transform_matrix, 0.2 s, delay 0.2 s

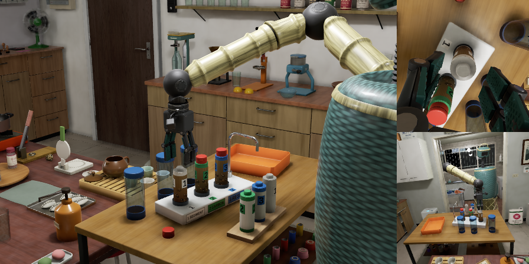R 715 72 1091, -1 0 -100, 95 30 -1, 61. Base. Camera -453 936 1616, 74 -60 -29, -63 -78 -1
matrix: -0.304 0.953 -0.007 0.715 0.953 0.304 -0.001 0.072 0.001 -0.006 -1.000 1.091; gripper: 0.061
base: 0.000 0.000 0.000

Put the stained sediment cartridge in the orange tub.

matrix: -0.303 0.953 -0.004 0.714 0.953 0.303 -0.002 0.072 -0.001 -0.004 -1.000 1.065
